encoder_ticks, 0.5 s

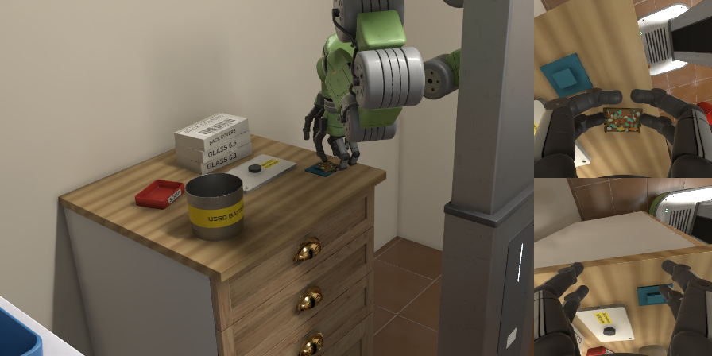R joints 0 -31 77 55 56 -125 -127, 455 -145 939, 3 20 -98, -99 12 0, 103, tips 18 -60 147, 18 59 147, -18 59 147, -18 -59 147. L joints -41 -57 94 63 42 -122 63, 308 -1 951, 2 -2 -100, -94 34 -2, 8, tips 19 16 127, 18 -9 123, -18 -31 131, -18 31 131. Torso joints 805. Base. Camera -632 1231 1628, 63 -65 -41, -74 -67 -6
2045,1699,2929,2676,2680,630,601,103,18,-60,147,18,59,147,-18,59,147,-18,-59,147,1580,1397,3118,2762,2525,663,2769,8,19,16,127,18,-9,123,-18,-31,131,-18,31,131,805,0,0,2048

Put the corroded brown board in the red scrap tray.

2045,1699,2928,2677,2680,631,601,104,18,-60,147,18,59,147,-18,59,147,-18,-59,147,1724,1394,3114,2813,2483,732,2788,20,19,22,130,18,-22,130,-18,-21,130,-18,21,130,806,0,0,2048
